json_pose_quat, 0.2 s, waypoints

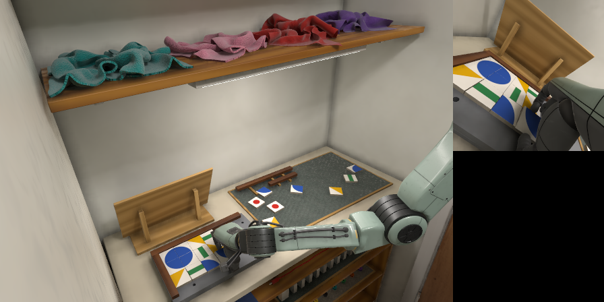R 453 528 26, 20 2 -98, 98 6 20, 28, tips 22 24 129, 22 89 130, 8 54 76, -14 51 67. Camera -152 783 769, 79 -38 -48, -46 -89 -6
{"arm": {"position": [0.453, 0.528, 0.026], "rotation": [0.068, 0.682, 0.724, 0.075], "gripper": 0.028, "thumb": [0.022, 0.024, 0.129], "index": [0.022, 0.089, 0.130], "middle": [0.008, 0.054, 0.076], "ring": [-0.014, 0.051, 0.067]}}

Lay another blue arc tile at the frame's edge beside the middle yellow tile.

{"arm": {"position": [0.453, 0.528, 0.030], "rotation": [0.071, 0.682, 0.724, 0.076], "gripper": 0.029, "thumb": [0.023, 0.024, 0.129], "ring": [-0.014, 0.051, 0.068]}}
